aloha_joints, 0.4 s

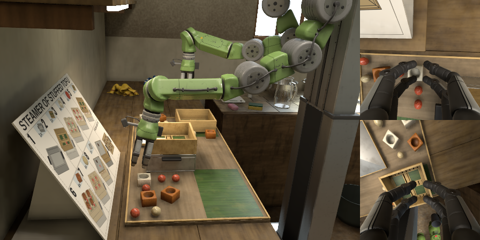R joints 26 -32 91 45 133 129 -145, 423 -362 973, 0 -1 -100, -29 -96 1, 12, tips 18 -14 147, 18 14 146, -18 14 147, -18 -14 147. L joints 0 19 33 36 148 89 -115, 655 223 866, 24 10 -97, 1 -99 -10, 13, tips 18 14 147, 18 -15 146, -18 -14 146, -18 14 146. Torso joints 805. Base. Camera 643 1201 1369, -11 -93 -34, -99 11 4
[-0.001, 0.329, 0.577, 0.634, 2.581, 1.546, -2.007, 0.10, 0.018, 0.014, 0.147, 0.018, -0.015, 0.146, -0.018, -0.014, 0.146, -0.018, 0.014, 0.146, 0.447, -0.567, 1.586, 0.780, 2.328, 2.252, -2.534, 0.10, 0.018, -0.014, 0.147, 0.018, 0.014, 0.146, -0.018, 0.014, 0.147, -0.018, -0.014, 0.147, 0.805, 0.000, 0.000, 0.000]

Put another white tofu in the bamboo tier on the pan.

[-0.002, 0.348, 0.538, 0.621, 2.598, 1.499, -1.984, 0.10, 0.018, 0.014, 0.147, 0.018, -0.014, 0.147, -0.018, -0.014, 0.146, -0.018, 0.013, 0.146, 0.446, -0.565, 1.585, 0.779, 2.328, 2.252, -2.534, 0.10, 0.018, -0.014, 0.147, 0.018, 0.015, 0.147, -0.018, 0.015, 0.147, -0.018, -0.015, 0.147, 0.805, 0.000, 0.000, 0.000]
